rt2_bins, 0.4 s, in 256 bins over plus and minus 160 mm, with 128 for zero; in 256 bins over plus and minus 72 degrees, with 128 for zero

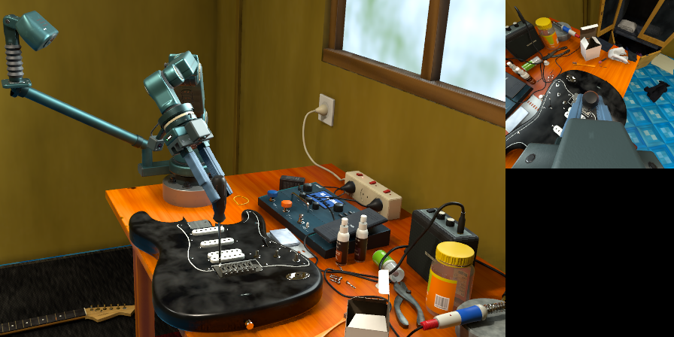R 458 -98 919, 60 31 -74, 45 -89 -1, 23. Camera 1474 -485 1359, -86 38 -34, 40 92 3

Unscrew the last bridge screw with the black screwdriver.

0 130 128 134 127 128 89 255
